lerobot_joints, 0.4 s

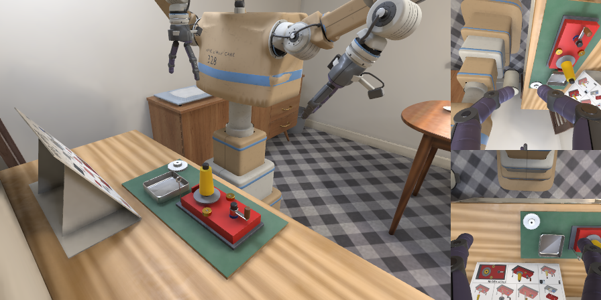R joints 133 -9 -89 89 -84 41 100, 283 4 338, 0 0 -100, 0 100 0, 126, tips 0 -74 146, 0 74 147. L joints 21 121 -21 105 -70 58 -65, 239 461 309, 7 -52 -85, 99 15 -1, 28, tips 0 22 146, 0 -22 147. Torso joints 503. Base. Camera 801 765 522, -60 -65 -47, -73 68 0
{"right_j1.pos": 132.6, "right_j2.pos": -8.7, "right_j3.pos": -89.4, "right_j4.pos": 89.1, "right_j5.pos": -83.5, "right_j6.pos": 41.1, "right_j7.pos": 100.5, "right_grip.pos": 100, "right_thumb_x.pos": 0.0, "right_thumb_y.pos": -74.4, "right_thumb_z.pos": 146.1, "right_index_x.pos": 0.0, "right_index_y.pos": 73.6, "right_index_z.pos": 146.7, "left_j1.pos": 21.2, "left_j2.pos": 120.8, "left_j3.pos": -21.0, "left_j4.pos": 105.4, "left_j5.pos": -69.9, "left_j6.pos": 58.3, "left_j7.pos": -65.2, "left_grip.pos": 22, "left_thumb_x.pos": 0.0, "left_thumb_y.pos": 22.4, "left_thumb_z.pos": 146.1, "left_index_x.pos": 0.0, "left_index_y.pos": -21.9, "left_index_z.pos": 146.7, "t1.pos": 503.3, "forward.pos": 0.0, "left.pos": 0.0, "turn_left.pos": 0.0}

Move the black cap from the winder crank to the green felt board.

{"right_j1.pos": 132.7, "right_j2.pos": -8.7, "right_j3.pos": -89.5, "right_j4.pos": 89.1, "right_j5.pos": -83.6, "right_j6.pos": 41.1, "right_j7.pos": 100.4, "right_grip.pos": 100, "right_thumb_x.pos": 0.0, "right_thumb_y.pos": -74.4, "right_thumb_z.pos": 146.1, "right_index_x.pos": 0.0, "right_index_y.pos": 73.6, "right_index_z.pos": 146.8, "left_j1.pos": 43.7, "left_j2.pos": 103.8, "left_j3.pos": -44.9, "left_j4.pos": 107.4, "left_j5.pos": -61.2, "left_j6.pos": 66.9, "left_j7.pos": -71.3, "left_grip.pos": 22, "left_thumb_x.pos": 0.0, "left_thumb_y.pos": 22.1, "left_thumb_z.pos": 146.0, "left_index_x.pos": 0.0, "left_index_y.pos": -21.6, "left_index_z.pos": 146.8, "t1.pos": 503.3, "forward.pos": 0.0, "left.pos": 0.0, "turn_left.pos": 0.0}
